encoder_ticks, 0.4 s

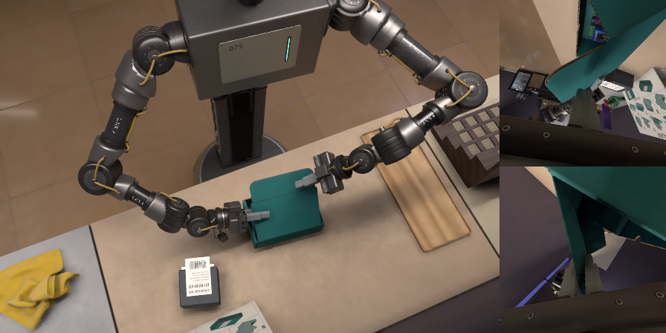R joints 34 43 -72 97 -16 26 -4, 444 -67 1002, 12 98 -14, -75 0 -66, 9. L joints 75 41 -95 118 -36 5 70, 415 47 1091, -11 -76 -64, 99 -8 -8, 0. Torso joints 909. Base. Camera 793 -231 2251, -38 12 -92, 29 96 1
2435,2534,1231,3148,1868,2345,2002,9,2903,2509,972,3392,1633,2102,2839,0,909,0,0,2048

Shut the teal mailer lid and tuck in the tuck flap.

2419,2535,1221,3146,1896,2353,1926,1,2935,2300,916,3444,1535,1835,3051,0,908,0,0,2048
